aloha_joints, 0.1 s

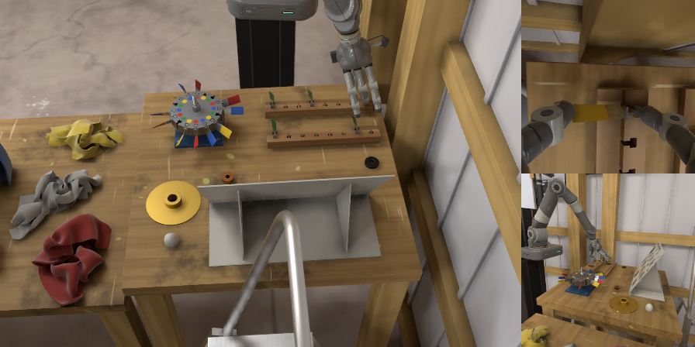R joints 4 28 47 129 -51 21 66, 428 329 45, 17 28 -95, 97 10 20, 68, tips 0 -47 176, 30 100 174, 0 44 178, -30 99 174. Torso joints 749. Base. Camera 1717 162 1217, -63 -7 -77, -8 100 -3
[0.066, 0.495, 0.821, 2.244, -0.897, 0.368, 1.153, 0.45, 0.000, -0.047, 0.176, 0.030, 0.100, 0.174, 0.000, 0.044, 0.178, -0.030, 0.099, 0.174, 0.749, 0.000, 0.000, 0.000]

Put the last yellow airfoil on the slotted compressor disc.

[0.070, 0.492, 0.826, 2.244, -0.893, 0.371, 1.151, 0.35, 0.000, -0.035, 0.174, 0.030, 0.094, 0.177, 0.000, 0.027, 0.175, -0.030, 0.094, 0.176, 0.749, 0.000, 0.000, 0.000]
